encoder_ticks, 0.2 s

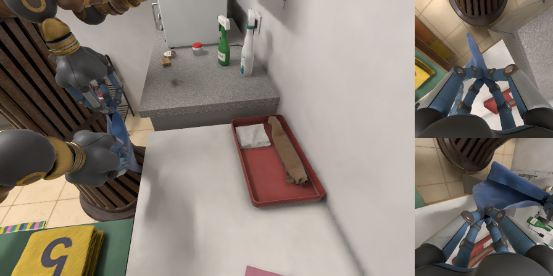R joints 77 69 -82 128 109 -90 -16, 456 -225 982, -20 55 -81, 41 80 45, 0, tips 0 -7 181, 11 0 183, -2 12 182, -12 3 180. L joints 6 103 -82 124 104 -96 64, 377 -109 1066, 7 10 -99, -57 82 4, 6, tips 0 14 174, 12 -1 174, -1 -12 174, -10 3 173. Torso joints 261. Base. Camera 834 -444 1419, -26 62 -74, 94 33 -5
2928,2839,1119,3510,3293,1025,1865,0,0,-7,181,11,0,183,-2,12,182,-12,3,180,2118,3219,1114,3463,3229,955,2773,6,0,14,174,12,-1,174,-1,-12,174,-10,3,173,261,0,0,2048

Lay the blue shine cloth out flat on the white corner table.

2926,2843,1117,3513,3286,1024,1869,0,0,18,166,-27,0,156,0,-25,156,21,0,158,2120,3212,1112,3471,3216,958,2752,0,0,3,167,-6,0,161,0,6,162,5,0,162,261,0,0,2048
